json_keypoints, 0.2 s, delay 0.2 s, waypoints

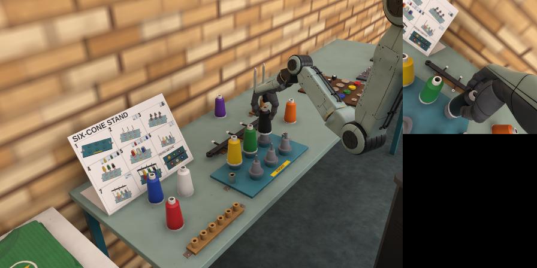R 583 83 984, 2 1 -100, 91 42 3, 38, tips 19 24 148, 31 81 150, 8 82 150, -14 52 68. Base. Camera -510 750 1667, 81 -29 -52, -37 -93 -7
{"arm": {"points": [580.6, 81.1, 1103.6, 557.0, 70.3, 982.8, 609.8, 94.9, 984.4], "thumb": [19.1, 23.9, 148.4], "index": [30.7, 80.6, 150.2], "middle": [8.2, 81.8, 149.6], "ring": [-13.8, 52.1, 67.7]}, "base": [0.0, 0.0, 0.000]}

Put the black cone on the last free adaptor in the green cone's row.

{"arm": {"points": [580.9, 81.0, 1068.5, 564.1, 73.5, 947.9, 603.4, 91.8, 949.1], "thumb": [20.5, 40.6, 145.5], "index": [29.5, 71.9, 148.0], "middle": [7.9, 74.8, 147.5], "ring": [-13.8, 50.3, 68.1]}, "base": [-0.6, 0.0, 0.000]}
